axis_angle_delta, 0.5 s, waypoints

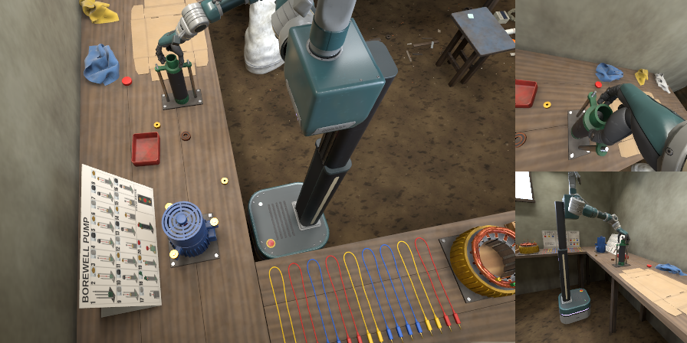R 409 -453 1029, 8 16 -98, 82 -57 -2, 54, tips 15 12 125, 24 81 125, 6 81 125, -10 41 66, -22 39 59. Base. Camera 344 518 2036, -13 -41 -90, -97 23 3

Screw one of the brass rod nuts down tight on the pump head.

position: -0.2 0.8 3.0; gripper: 5.4; thumb: 0.0 0.0 0.0; index: 0.0 -0.1 0.0; middle: 0.0 0.0 0.0; ring: 0.0 -0.1 0.0; little: 0.0 0.0 0.0
base: 0.0 0.0 0.0
